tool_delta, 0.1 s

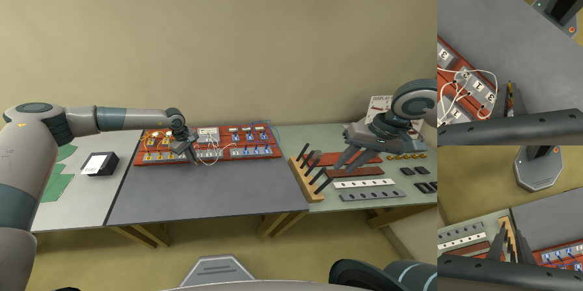R 432 420 292, 0 100 0, -94 0 35, 26. L -124 591 449, 18 98 -4, -59 8 -80, 11. Base. Camera 682, 0 73 69, 100 0 0

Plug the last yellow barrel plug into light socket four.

R500500500 L456507440505472510490 B500500500
